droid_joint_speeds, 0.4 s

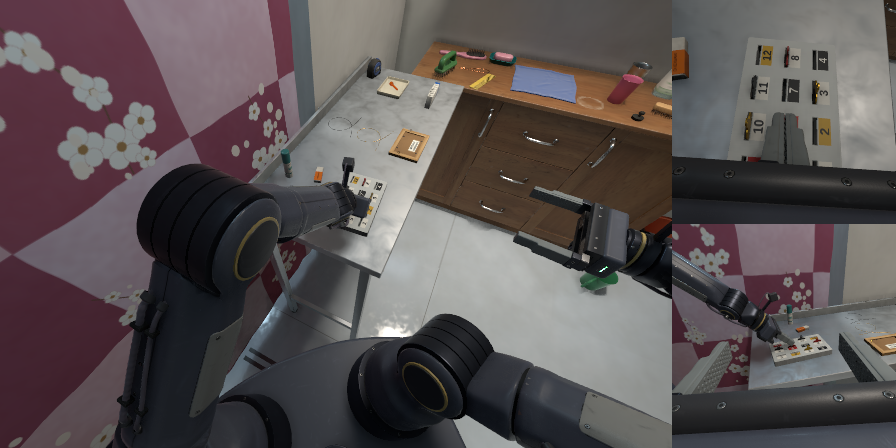R joints -18 -47 -75 109 29 82 73, 210 -435 243, 79 60 -7, 60 -80 -1, 110. L joints -59 58 -19 91 138 -4 48, 494 -226 44, 54 -45 -71, -64 -77 0, 0. Torso joints 462. Camera 40 -25 616, 56 -18 -81, -31 -95 0

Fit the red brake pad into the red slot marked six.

[0.00, 0.00, 0.00, 0.00, 0.00, 0.00, 0.00, 0.00, -0.01, 0.00, 0.00, 0.00, 0.00, 0.00, 0.00, 0.67, 0.000]
